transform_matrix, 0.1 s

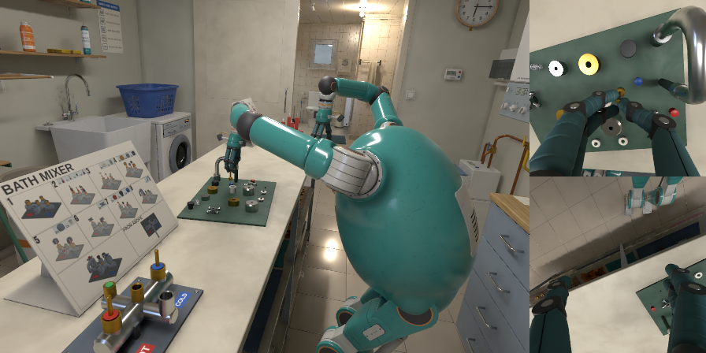R 345 -239 201, 0 -1 -100, 4 100 -1, 126, tips 0 -75 146, 12 74 147, -12 74 147. L 617 11 95, 6 13 -99, 20 -97 -12, 0, tips 0 8 145, 12 -7 147, -12 -5 145. Base. Camera -169 1000 501, 51 -80 -33, -84 -55 5
right matrix: -0.999 0.036 0.003 0.345 0.036 0.999 -0.012 -0.239 -0.003 -0.012 -1.000 0.201; gripper: 0.126; thumb: 0.000 -0.075 0.146; index: 0.012 0.074 0.147; middle: -0.012 0.074 0.147
left matrix: 0.979 0.196 0.057 0.617 0.187 -0.973 0.133 0.011 0.081 -0.119 -0.990 0.095; gripper: 0.000; thumb: 0.000 0.008 0.145; index: 0.012 -0.007 0.147; middle: -0.012 -0.005 0.145
base: 0.000 0.000 0.000

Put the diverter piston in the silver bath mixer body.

right matrix: -0.999 0.036 0.002 0.345 0.036 0.999 -0.012 -0.239 -0.003 -0.012 -1.000 0.201
left matrix: 0.979 0.196 0.056 0.616 0.187 -0.973 0.133 0.011 0.081 -0.120 -0.989 0.098; gripper: 0.001; thumb: 0.000 0.004 0.143; index: 0.012 -0.001 0.145; middle: -0.012 -0.004 0.145
